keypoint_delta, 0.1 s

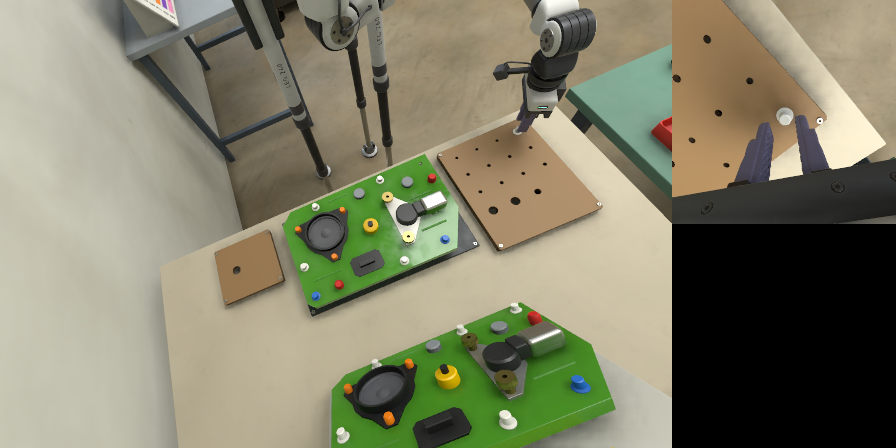R 326 666 526, -1 100 -1, 17 1 99, 25. Base. Camera 705, -18 90 40, 98 20 0

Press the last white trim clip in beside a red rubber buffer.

R499514501
